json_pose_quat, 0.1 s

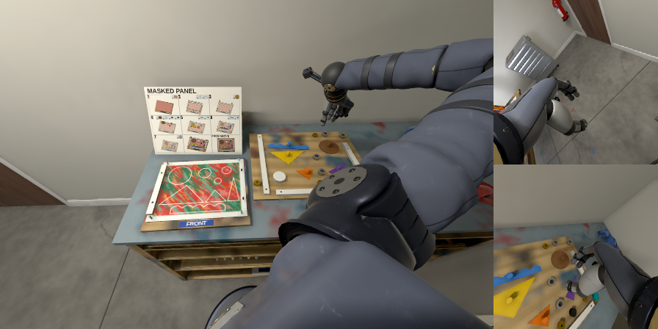R 284 -691 1089, 1 1 -100, -13 -99 -1, 35, tips 15 21 124, 24 72 125, 6 72 125, -10 40 66, -21 39 60. L 542 403 1183, -7 -3 -100, -85 -52 8, 52, tips 15 -13 124, 24 -80 125, 6 -80 125, -10 -40 66, -21 -40 59. Base. Head -46 49. Camera 104 -56 1498, 46 -47 -75, -72 -70 0
{"right": {"position": [0.284, -0.691, 1.089], "rotation": [0.003, -0.998, 0.063, -0.004], "gripper": 0.035, "thumb": [0.015, 0.021, 0.124], "index": [0.024, 0.072, 0.125], "middle": [0.006, 0.072, 0.125], "ring": [-0.010, 0.040, 0.066], "little": [-0.021, 0.039, 0.060]}, "left": {"position": [0.542, 0.403, 1.183], "rotation": [0.031, 0.872, -0.488, -0.022], "gripper": 0.052, "thumb": [0.015, -0.013, 0.124], "index": [0.024, -0.080, 0.125], "middle": [0.006, -0.080, 0.125], "ring": [-0.010, -0.040, 0.066], "little": [-0.021, -0.040, 0.059]}, "base": [0.000, 0.000, 0.000], "head": [-0.802, 0.855]}

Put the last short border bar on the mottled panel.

{"right": {"position": [0.239, -0.725, 1.058], "rotation": [0.001, -0.987, 0.160, 0.001], "gripper": 0.036}, "left": {"index": [0.024, -0.081, 0.125], "ring": [-0.010, -0.040, 0.065]}, "head": [-0.800, 0.855]}
